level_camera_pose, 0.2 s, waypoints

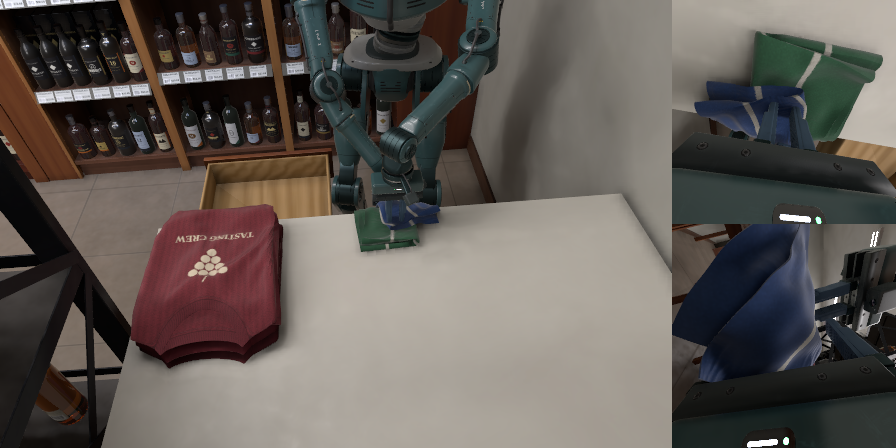R 77 907 849, -9 -22 -97, 1 -98 22, 110. L 88 858 810, 0 100 -1, -100 0 -4, 18. Base. Camera 1678, -4 73 68, 100 6 0
R519727462491478403501402522110 L522714453500600499400500496018 B500500500

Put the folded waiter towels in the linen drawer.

R519724462491478403501402522110
